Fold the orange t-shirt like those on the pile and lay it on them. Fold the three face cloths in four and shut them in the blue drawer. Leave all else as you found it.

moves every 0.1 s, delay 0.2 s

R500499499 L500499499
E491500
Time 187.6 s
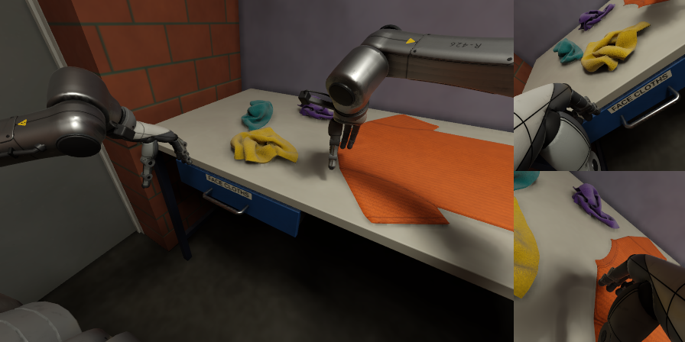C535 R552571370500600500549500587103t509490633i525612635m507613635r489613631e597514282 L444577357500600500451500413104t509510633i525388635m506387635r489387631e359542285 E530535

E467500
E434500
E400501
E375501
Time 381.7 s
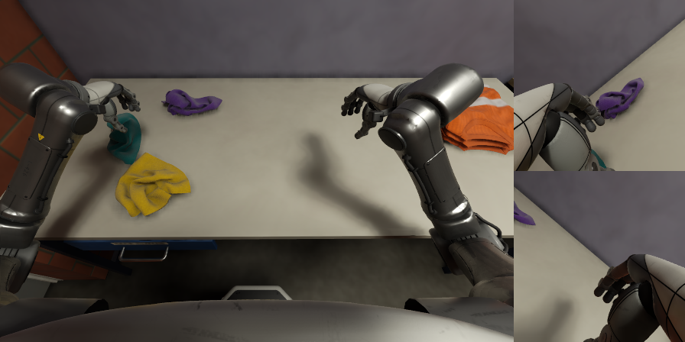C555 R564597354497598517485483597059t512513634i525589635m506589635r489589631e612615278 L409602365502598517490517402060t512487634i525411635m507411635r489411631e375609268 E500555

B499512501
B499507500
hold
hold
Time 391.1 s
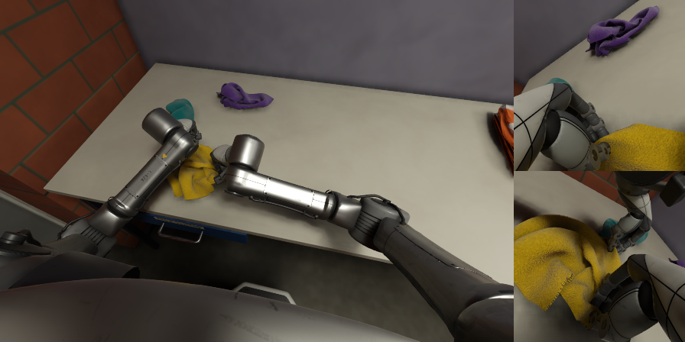C555 R473648348499600502437498577000t518547630i524564634m507563634r489562632e568615291 L442648380500600502499502400002t518455631i525439633m507435634r489438632e399626281 E512555

Rt502521490i498483494m499493498 Lt502478490i498514495m499509497
Rt502522489r500498500 Lt502477489i497515494r500502500
Rt502522489i498482493 Lt502477489m500510497
Rt502523489m500493497r500498500 Lt502476489r500502500
Rt502523489 Lt502476489i498516494
Rt502523489m500493497 Lt502476489m500510496
Rt502523489i497481493 Lt502475489r500502499
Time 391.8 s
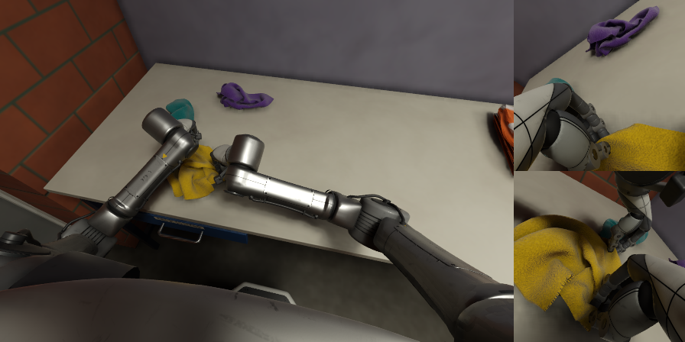C555 R473648348499600502437498577000t518547631i525564635m506561634r489559632e568615291 L442648380500600502499502400002t518456632i524439634m506436635r489441632e399626281 E512555

Rt502523489m500492497 Lt502475488i498516493
Rt502523489 Lt503475488i498517493m499511496
Rt502524488i498480492r500499500 Lt503475488
Rt502524488m500492496 Lt503474488
Rt502525488r500499500 Lt503474487r500501500
Rt502525488 Lt503474487
Rt502525488m499491496 Lt503474487r500501500
R501499499500499500500t502525488r500499500 L501500499t503474487
R501496499500498499500t502525488 L501497499500501499500t503474487
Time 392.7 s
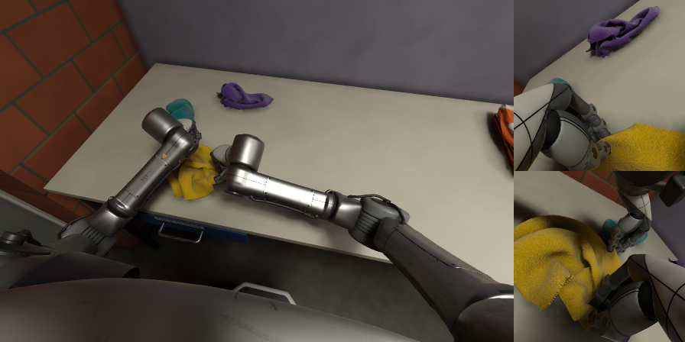C555 R473648348499600502437498577000t518548632i525563635m506561635r489558632e568615291 L442648380500600503500503400001t518456632i526440635m506436635r489443631e399626281 E512555

R501492499500497499500t502525488 L501492499t503474487
R502487498500496499500t502525487 L501487498500501499500t503473487
R503483498501496498500t502525487i497479491r500499500 L502483498500502499500t503473487i496517493m500512495
R503481498501496498500t502525487 L503481499500502499500t503473487r500501500
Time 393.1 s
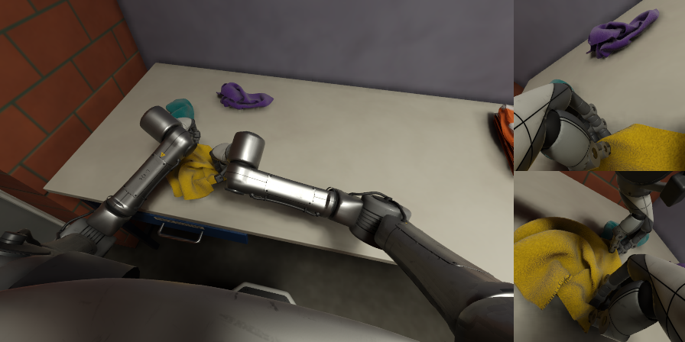C555 R474645348500600502433499575000t518548632i525564636m506561635r489557632e570613292 L442645379501600502498502400001t518456632i526440635m506436636r489443631e399625281 E512555

R503480498501494498500t502525487 L503479499501501498500t503473487
R504478498501492497500t502525487i494480492m500490496 L504478498502500498500t503473487i497518492
R507476498502491496500t502525487e509479516 L505476497503500498500t503472487
R510473498503489496500t502525487 L507473497504500497500t503472487
